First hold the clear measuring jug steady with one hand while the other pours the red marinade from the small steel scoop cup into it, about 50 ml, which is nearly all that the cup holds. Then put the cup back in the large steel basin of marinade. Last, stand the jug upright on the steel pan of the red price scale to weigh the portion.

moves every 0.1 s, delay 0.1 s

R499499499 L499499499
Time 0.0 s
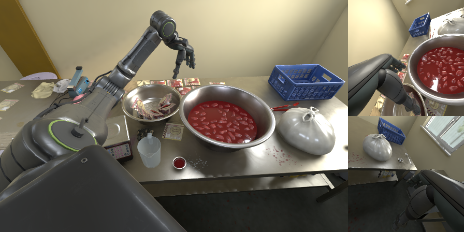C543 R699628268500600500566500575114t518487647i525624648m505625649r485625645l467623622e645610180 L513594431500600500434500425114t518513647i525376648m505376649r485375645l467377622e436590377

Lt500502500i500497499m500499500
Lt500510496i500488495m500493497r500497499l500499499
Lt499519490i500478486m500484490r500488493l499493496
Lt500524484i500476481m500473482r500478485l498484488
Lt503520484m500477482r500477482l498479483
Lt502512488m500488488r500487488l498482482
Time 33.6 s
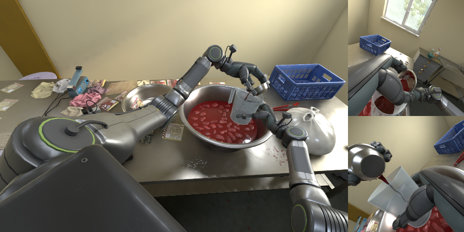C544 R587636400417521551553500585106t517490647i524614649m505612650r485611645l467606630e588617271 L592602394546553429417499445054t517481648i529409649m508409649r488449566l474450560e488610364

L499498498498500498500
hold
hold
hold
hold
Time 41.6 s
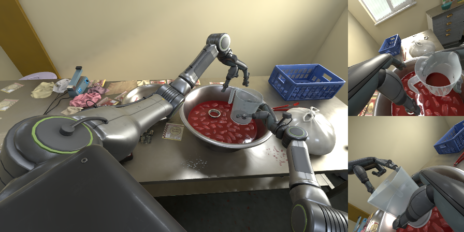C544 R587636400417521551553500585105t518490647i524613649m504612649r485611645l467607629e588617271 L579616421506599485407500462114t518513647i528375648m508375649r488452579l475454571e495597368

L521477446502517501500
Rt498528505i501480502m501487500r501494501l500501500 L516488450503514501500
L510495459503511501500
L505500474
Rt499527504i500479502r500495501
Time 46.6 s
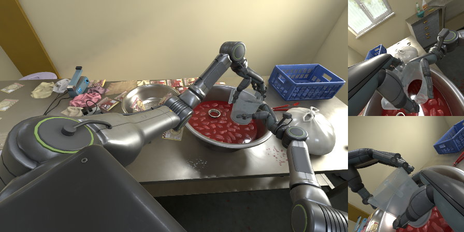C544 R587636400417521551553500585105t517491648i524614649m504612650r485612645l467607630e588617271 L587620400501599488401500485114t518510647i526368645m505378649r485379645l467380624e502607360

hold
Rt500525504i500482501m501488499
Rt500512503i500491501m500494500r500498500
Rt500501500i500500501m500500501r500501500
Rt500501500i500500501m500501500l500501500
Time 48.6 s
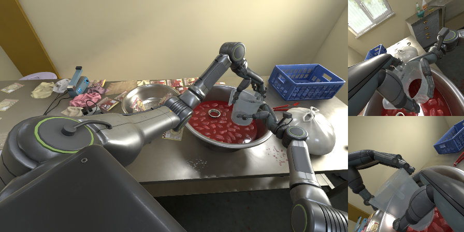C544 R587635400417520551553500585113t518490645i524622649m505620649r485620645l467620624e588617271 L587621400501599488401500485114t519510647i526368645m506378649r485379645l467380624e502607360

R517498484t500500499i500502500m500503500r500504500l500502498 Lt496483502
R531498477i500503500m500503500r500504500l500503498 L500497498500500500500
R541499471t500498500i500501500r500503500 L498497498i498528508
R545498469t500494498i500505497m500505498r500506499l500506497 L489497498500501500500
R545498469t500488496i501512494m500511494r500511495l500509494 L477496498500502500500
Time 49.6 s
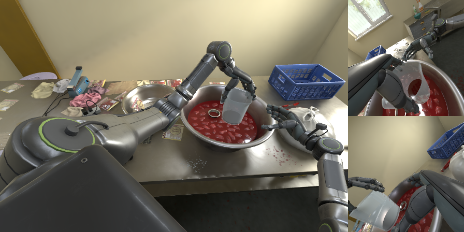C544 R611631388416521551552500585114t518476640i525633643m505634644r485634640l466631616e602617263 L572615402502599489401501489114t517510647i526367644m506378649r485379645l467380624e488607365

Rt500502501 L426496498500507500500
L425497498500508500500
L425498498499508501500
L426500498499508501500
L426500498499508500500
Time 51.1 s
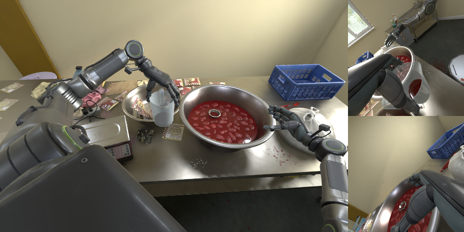C544 R609632386416521551552500585114t518478642i525633643m505634644r485635640l466632617e601617261 L481620400500600491402502521114t518510647i525368645m506378649r485379645l467380624e395587360

L427508498501508501500
L427509497500507501500
L427509498500507501500
L427509497501507501500
L428510497501508501500
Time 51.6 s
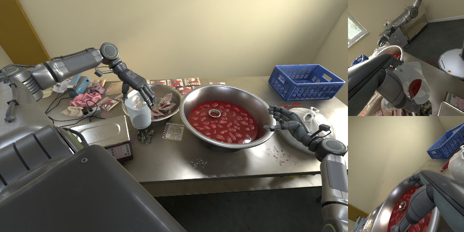C544 R609632386416521551552500585114t518478642i525633643m505634644r485635640l466632617e601617261 L454623400500600492405502531114t518510647i525368645m506378649r485379645l467380624e377567350

L428511497501508501500
L428511497501508501500
L428511497501507501500
L427512496501507501500
L428513495500507501500
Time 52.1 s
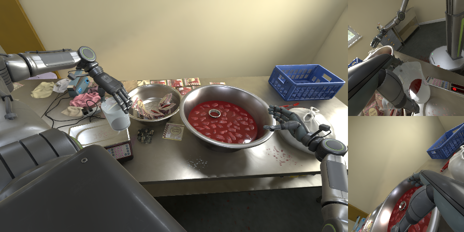C544 R610632386416521551552500585114t518478642i525633643m505634644r485635640l466632617e601617262 L422629400499600494409502541114t518510647i525368645m506378649r485379645l467380624e370553344

L430514495500507501500
L435515496500507501500
L445519496500506501500
L458522496
L473525496500503502500
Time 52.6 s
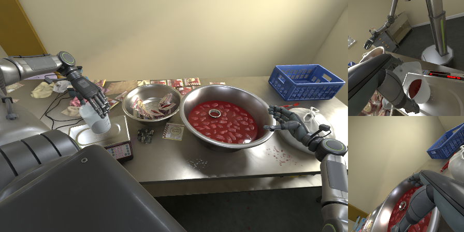C544 R613630386416521551552500586114t518478642i525633643m505634644r485635640l466632617e605615261 L398634398499600494413502549114t518510647i525368645m506378649r485379645l467380624e371555340

L486525496
L495522496
L500517497
L500511497
L501507498
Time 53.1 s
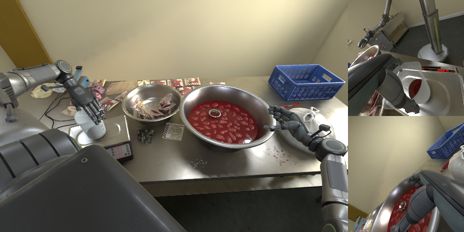C544 R610632386416521551552500585114t518478642i525633643m505634644r485635640l466632617e601617261 L388645399498600494415501552114t518510647i525368645m506378649r485379645l467380624e368567341

hold
hold
hold
hold
hold
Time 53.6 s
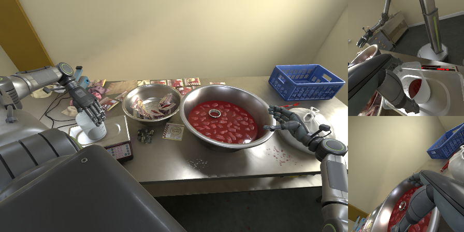C544 R610632386416521551552500585114t518478642i525633643m505634644r485635640l466632617e601617262 L388648399497600494415501552114t518510647i525368645m506378649r485379645l467380624e369569341

hold
R500499499
hold
hold
hold
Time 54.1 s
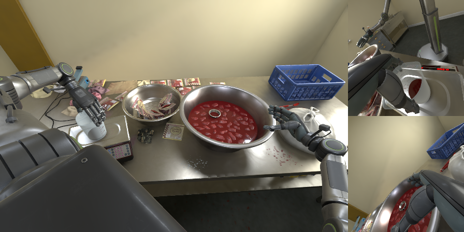C544 R610632387416521551552500585114t518478642i525633643m505634644r485635640l466632617e601617262 L388648399497600494415501552114t518510647i525368645m506378649r485379645l467380624e369569341

hold
L500499497
L500501497
hold
hold
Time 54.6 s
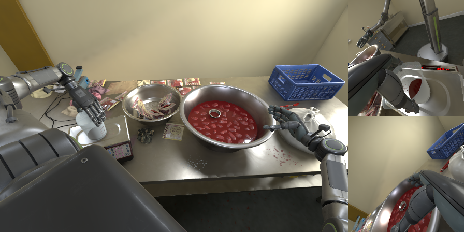C544 R610632387416521551552500585114t518478642i525633643m505634644r485635640l466632617e601617262 L388648399497600494415501552114t518510647i525368645m506378649r485379645l467380624e369570341

hold
L500502498t499489502i499519506m501505501
Lt500496501i500508503m500502500
R500498498 Lt500499500i500501500m500499500
Lt500499500i500501500r500499500l500499500
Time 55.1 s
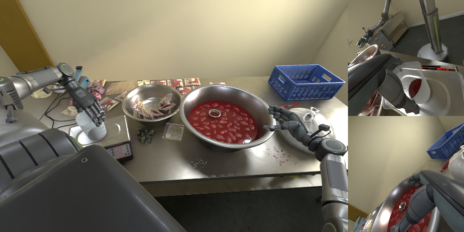C544 R613630387416521551552500586114t518478642i525633643m505634644r485635640l466632617e605615262 L391646398498600494414501552114t518512647i526367644m506377649r485379645l467380624e372569340

Lt500500501i499501500m500499500r500498500l500499499
Li499500500m500499500r500498500l500498499
Lt500501500i500498499m500497499r500496500l500496498
Lt500503499i500496497m500494497r500493498l499491494
Lt500508496i500493494m499493496r500491496l500494496
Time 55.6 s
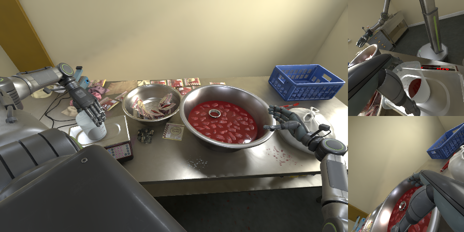C544 R613630387416521551552500586114t518478642i525633643m505634644r485635640l466632617e605615262 L390647398497600494414500552114t518516646i525364643m506375649r485376645l467379624e372569340

Lt501506496i500497497r500494497
Lt500503497i500502500l500497498
Lt500498500i500505503
Li500505503
hold
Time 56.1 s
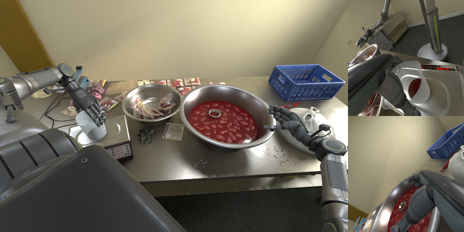C544 R613630386416521551552500586114t518478642i525633643m505634644r485635640l466632617e605615262 L391647398498600494414501552114t518522642i525362640m505368645r485368641l468376622e372569339

Li500503502
Li500503502
L500496498t500503499i500499500m500497499r500497498l500496497
L500488498t500503498i500499499
L500476498m500498499
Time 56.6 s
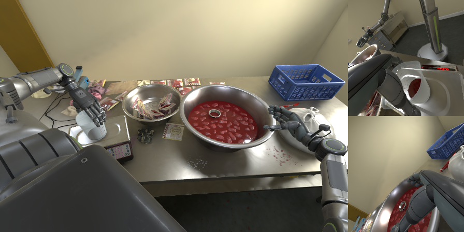C544 R613630386416521551552500586114t518478642i525633643m505634644r485635640l466632617e605615262 L391647398498600494414501552114t518521643i525366643m505367644r485367641l468376621e372569340

L500462497r500499499l499496497
L500452497
L500446497
L500445497
L500450498
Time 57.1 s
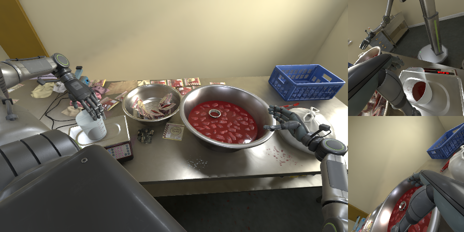C544 R610632387416521551552500585114t518478642i525633643m505634644r485635640l466632617e602616262 L388635399497600495415500552114t518523641i525365642m505365644r485365639l469376621e367556341

L501459498500500499500
L501473497
hold
hold
hold
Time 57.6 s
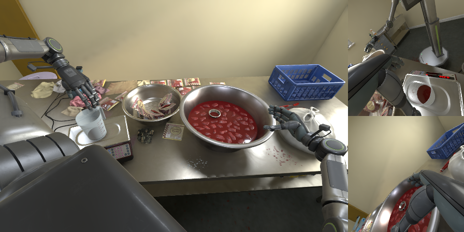C544 R613630386416521551552500586114t518478642i525633643m505634644r485635640l466632617e605615262 L391619398498600495414501552114t518523641i525365642m505365644r485365639l468376621e373537341

hold
L500497496
hold
hold
hold
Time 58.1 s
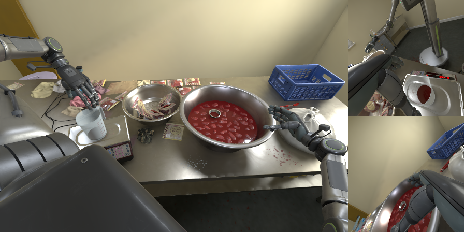C544 R613630386416521551552500586114t518478642i525633643m505634644r485635640l466632617e605615262 L391618398498600494414501552114t518523641i525365642m505365644r485365639l468376621e373536341

hold
hold
hold
hold
hold
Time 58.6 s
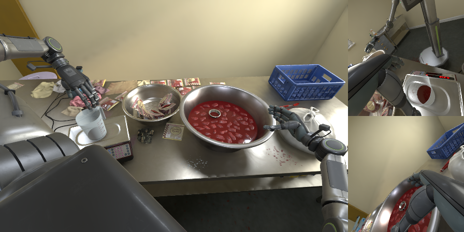C544 R613630386416521551552500586114t518478642i525633643m505634644r485635640l466632617e605615262 L391618398498600494414501552114t518523641i525365642m505365644r485365639l468375621e373536341

hold
hold
hold
hold
hold
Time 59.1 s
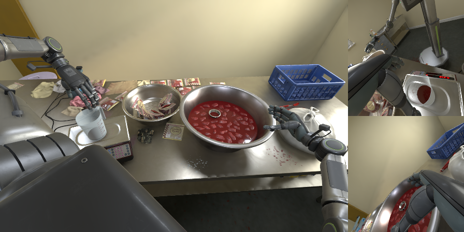C544 R613630386416521551552500586114t518478642i525633643m505634644r485635640l466632617e605615262 L391618398498600494414501552114t518523641i525365642m505365644r485365639l468375621e373536341

hold
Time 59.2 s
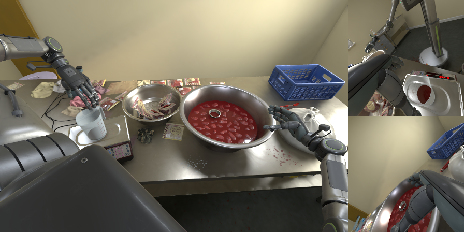C544 R613630386416521551552500586114t518478642i525633643m505634644r485635640l466632617e605615262 L391618398498600494414501552114t518523641i525365642m505365644r485365639l468375621e373536341

hold
hold
hold
hold
hold
hold
hold
hold
Ll499496497
done
